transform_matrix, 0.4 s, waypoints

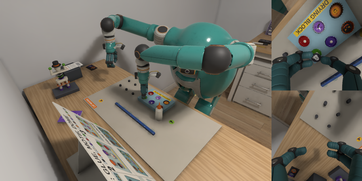R 425 -321 119, -1 0 -100, 78 63 -1, 48, tips 0 -33 129, 12 32 130, -12 32 130. L 434 -42 47, -1 0 -100, 70 71 0, 17, tips 0 17 129, 12 -17 130, -12 -17 130. Base. Camera 880 442 557, -51 -63 -59, -75 66 -5
right matrix: -0.631 0.776 -0.006 0.425 0.776 0.631 -0.003 -0.321 0.002 -0.007 -1.000 0.119; gripper: 0.048; thumb: 0.000 -0.033 0.129; index: 0.012 0.032 0.130; middle: -0.012 0.032 0.130
left matrix: -0.710 0.704 -0.009 0.434 0.704 0.710 0.002 -0.042 0.007 -0.005 -1.000 0.047; gripper: 0.017; thumb: 0.000 0.017 0.129; index: 0.012 -0.017 0.130; middle: -0.012 -0.017 0.130
base: 0.000 0.000 0.000

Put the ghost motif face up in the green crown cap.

left matrix: -0.709 0.705 -0.010 0.434 0.705 0.709 0.001 -0.042 0.008 -0.006 -1.000 0.031; gripper: 0.016; thumb: 0.000 0.016 0.128; index: 0.012 -0.016 0.130; middle: -0.012 -0.016 0.130
